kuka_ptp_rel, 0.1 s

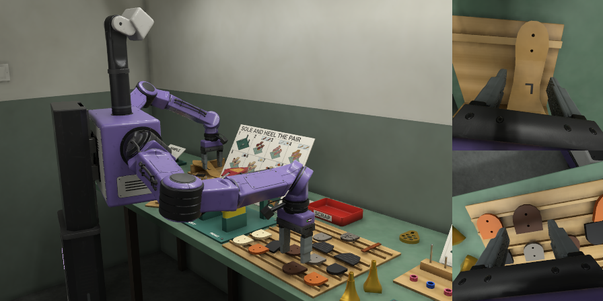R joints 135 99 40 112 -64 -105 36, 397 -467 65, 0 0 -100, -24 97 0, 66. L joints 126 55 23 77 -39 -74 121, 532 490 58, -1 0 -100, -99 -15 1, 68. Torso joints 663. Base. Camera -201 -1443 621, 37 90 -23, 92 -39 -3

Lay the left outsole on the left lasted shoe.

L: PTP_REL {A1 -0.52, A2 -0.05, A3 0.02, A4 -0.05, A5 -0.13, A6 0.78, A7 -0.55}
